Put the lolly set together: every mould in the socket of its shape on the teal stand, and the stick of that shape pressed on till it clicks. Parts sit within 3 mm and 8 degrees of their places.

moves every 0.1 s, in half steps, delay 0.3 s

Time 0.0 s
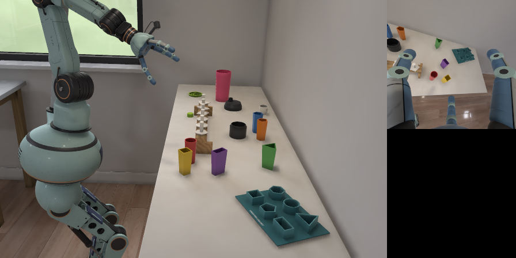C522 R478572581580552469463502407142t500418647i571541647m429541647e357521644

hold
B500499499
B501496497
B502492495
B502488492
B503485490
B504482487
B505478485
B505475482
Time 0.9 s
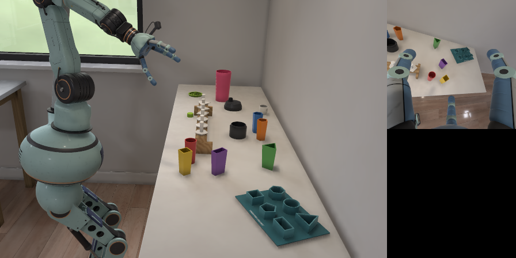C522 R480572577580552468462502408142t500418647i571541647m429541647e359521642

B505472481
B506469479
B507467477
B507466476
B507465475
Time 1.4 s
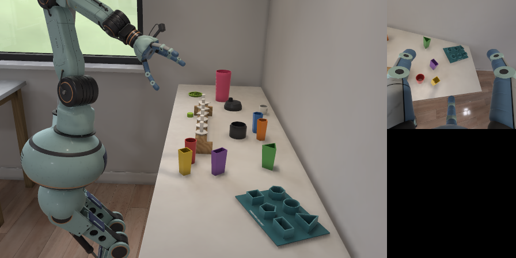C522 R484572560577552463456502410142t500418647i571541647m429541647e367521633

B507463475
B507461474
B507462474
B507462473
B507463474
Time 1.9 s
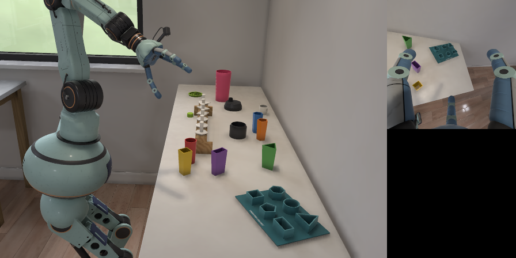C522 R488572535574551456448502415142t500418647i571541647m429541647e379521618

B507464475
B507465475
B507466476
B507468478
B506471480
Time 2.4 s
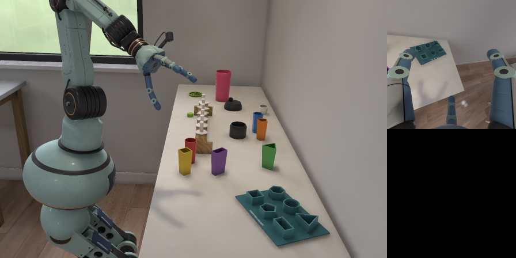C522 R490572507569552449440502420142t500418647i571541647m429541647e389521601

B505473482
B505476483
B504479485
B504482487
B503485490
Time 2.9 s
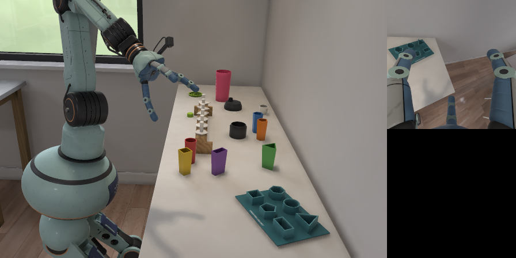C522 R489572485565552444433502425142t500418647i571541647m429541647e397521586

B502490493
B501493496
hold
hold
hold
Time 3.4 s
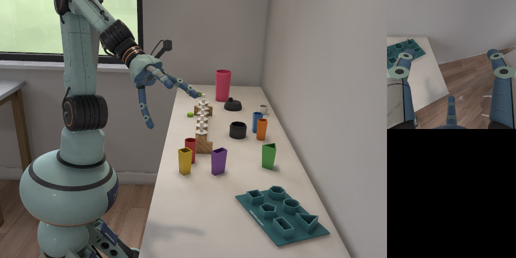C522 R488572472562552441430502429142t500418647i571541647m429541647e400521578

hold
hold
R507502506497494503500t500503500i497498500m503498500
R512506515495488508500t500512500i490494500m510494500
R517508523492482512500i490494500m510494500
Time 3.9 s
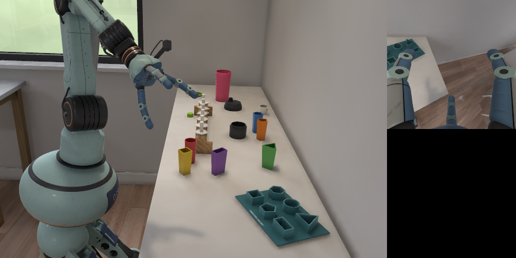C522 R488572472562552441430502429142t500418647i571541647m429541647e401521578

R522510530489478515500t500510499i491495499m509495499
R526510533487474518500t500507499i491495499m509495499
R526510535487472518500t500506500i490495500m510495500
R525512538487470518500t500505500i489494500m511494500
R525512538487470516500t500506500i489494500m511494500
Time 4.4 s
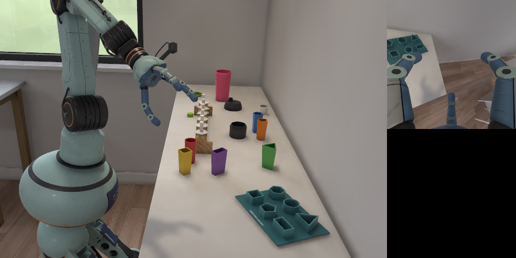C522 R492574476564553445440491421122t500430647i560534647m440534647e398520576

R525510538485470516500t500507500i490494500m510494500
R523510538485470516500t500508500i490494500m510494500
R522510536485472516500t500509500i490494500m510494500
R522510536484470515500t500509500i490494500m510494500
R520510535484470515500t500509500i496497500m504497500
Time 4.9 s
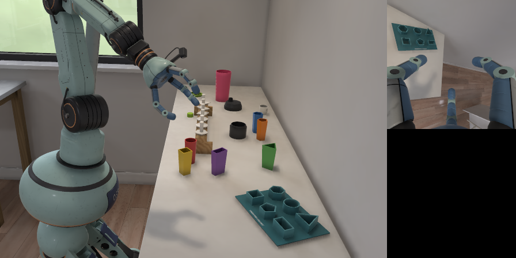C522 R499577487569558456467471410092t500440646i545526646m455526646e394519571

R521510537484470515500t500512500i496498500m504497500
R522508536484470515500t500512500
R522508534483470513500t500502500i494497499m506497499
R522508534483470513500t500509498i484491495m516491495
R522508534483470513500t500504499i495497499m505497499
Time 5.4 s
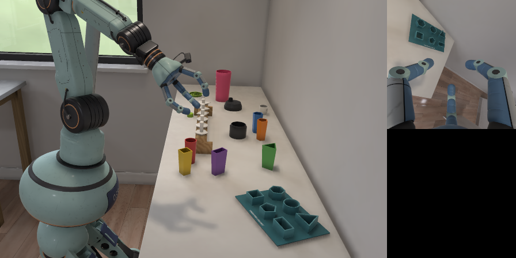C522 R505580497571562466498454411066t500455646i534519647m466519647e392518566

R521508533483470513500t500513498i489494497m510494497
R524508534483470511500t500499502i509505503m491505503
R524508534483470511500t500497501
R524508534483468511500
R525508531483470511500
